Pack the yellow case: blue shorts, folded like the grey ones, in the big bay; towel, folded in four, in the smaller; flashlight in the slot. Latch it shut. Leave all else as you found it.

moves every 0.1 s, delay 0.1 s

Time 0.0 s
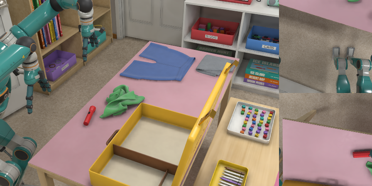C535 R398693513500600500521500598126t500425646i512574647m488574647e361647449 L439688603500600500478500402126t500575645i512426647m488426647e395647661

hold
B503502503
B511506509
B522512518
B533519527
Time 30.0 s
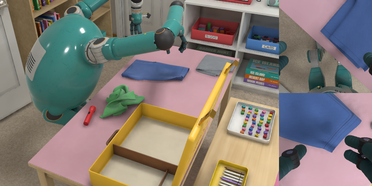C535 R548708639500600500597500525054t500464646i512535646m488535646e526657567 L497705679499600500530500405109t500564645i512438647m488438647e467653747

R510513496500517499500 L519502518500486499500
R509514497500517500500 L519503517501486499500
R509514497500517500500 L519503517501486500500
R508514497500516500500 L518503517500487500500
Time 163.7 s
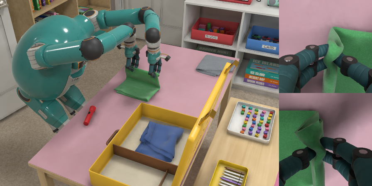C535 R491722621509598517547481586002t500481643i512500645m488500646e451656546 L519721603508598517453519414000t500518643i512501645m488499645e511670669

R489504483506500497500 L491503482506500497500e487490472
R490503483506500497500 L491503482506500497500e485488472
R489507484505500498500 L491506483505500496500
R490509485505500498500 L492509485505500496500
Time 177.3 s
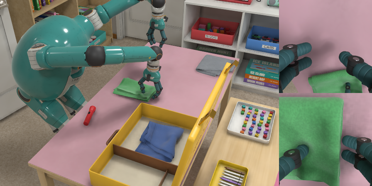C535 R511741588489599506587513453045t500468645i512530646m488529646e455665547 L523700646499600500571500429039t500528646i512472647m488473646e503655717

Rt500501500i500496500m500495500
Ri500496500m500495500
R501504499i500496500m500495500
Ri500496500m500495500
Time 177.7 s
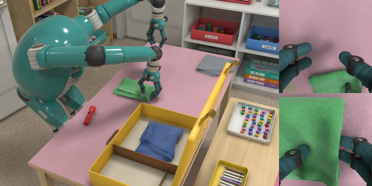C535 R511741588489599506587513453040t500468645i512526646m488524646e455665547 L523700646499600500571500429039t500528646i512472647m488473646e503655717

Rt500501500i500496500m500495500
R500504500t500501500i500496500m500495500
Ri500496500m500495500
Rt500500501i500496500m500495500
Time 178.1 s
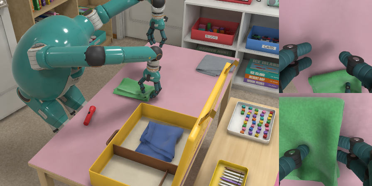C535 R511741588489599506587513453035t500468645i512521646m488519647e455665547 L523700646499600500571500429039t500528646i512472647m488473646e503655717

Ri500496500m500495500
Ri500496500m500495500
Ri500496500m500495500
Ri500496500m500495500
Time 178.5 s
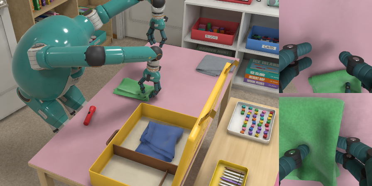C535 R511741588489599506587513453030t500468646i512516646m488512647e455665547 L523700646499600500571500429039t500528646i512472647m488473646e503655717

Ri500496500m500495500
Ri500496500m500495500
Ri500496500m500495500
Ri500495500m500494500
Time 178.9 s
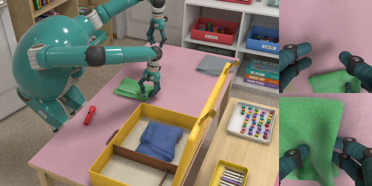C535 R511741588489599506587513453025t500468646i512512646m488508647e455665547 L523700646499600500571500429039t500528646i512472647m488473646e503655717

R500503500i500495500m500494500
Ri500495500
R500504500i500495500
Ri500495500
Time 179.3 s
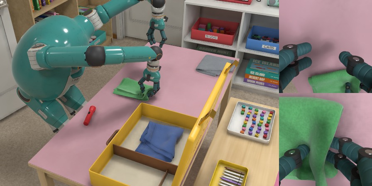C535 R511741588489599506587513453020t500468646i512507647m488502647e455665547 L523700646499600500571500429039t500528646i512472647m488473646e503655717

Ri500495500m500498499
Rt500507498i500496498m500494497
Rt500522493i500486492m500484491
Rt500534486i500478486m500476485
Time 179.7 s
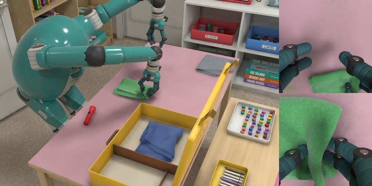C535 R511741588489599506587513453017t500468646i512503647m488501647e455665547 L523700646499600500571500429039t500528646i512472647m488473646e503655717

Rt500535485i500479486m500477485
Rm500479486
Ri500482489
hold
R501504499
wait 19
R500498499
R499492499499500499500
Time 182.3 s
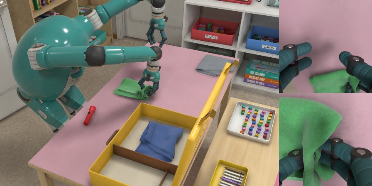C535 R511741588489599506587513453004t500475644i512496643m488495644e455665547 L523700646499600500571500429039t500528646i512472647m488473646e503655717

R498487500499500498500
R498484502499500498500
R497482502499501498500
R496481502499501498500
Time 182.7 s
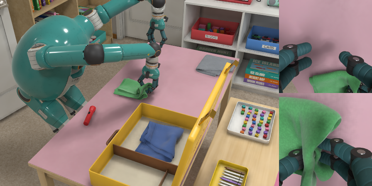C535 R510736588491599505587510452004t500475644i512496643m488495644e453662546 L523700646499600500571500429039t500528646i512472647m488473646e503655717

R496480502499500498500
R495480502499500498500
R494479502499500498500
R493479502499500498500e492483500
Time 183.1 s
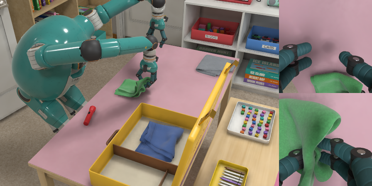C535 R508727589495600503587506452004t500475644i512496643m488496644e450655545 L523700646499600500571500429039t500528646i512472647m488473646e503655717

R492479503499500499500
R491479504i500481488
R490479504499500499500
R488479504
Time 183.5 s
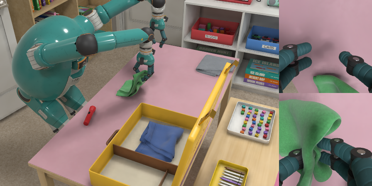C535 R505719590496600502587504452004t500475644i512496643m488496644e447650545 L523700646499600500571500429039t500528646i512472647m488473646e503655717

R486478505500500499500
R486479505500500499500
R485480504499500499500
R485480504
